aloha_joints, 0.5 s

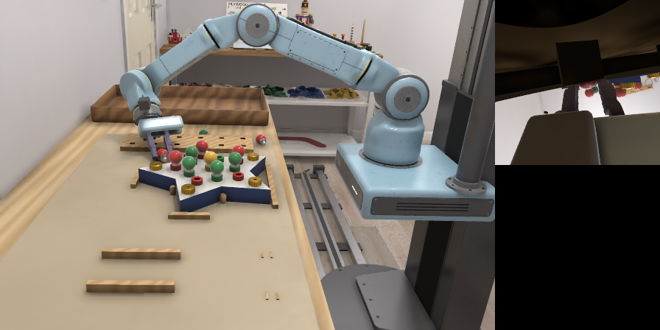R joints 3 62 5 63 11 96 24, 667 130 792, -29 68 -67, -93 -38 2, 25. Torso joints 409. Base. Camera 493 1129 1181, -4 -92 -38, -100 3 3
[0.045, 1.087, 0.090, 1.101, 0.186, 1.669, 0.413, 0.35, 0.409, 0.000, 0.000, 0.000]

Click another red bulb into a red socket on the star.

[-0.004, 0.941, 0.047, 1.160, 0.185, 1.655, 0.516, 0.00, 0.409, 0.000, 0.000, 0.000]
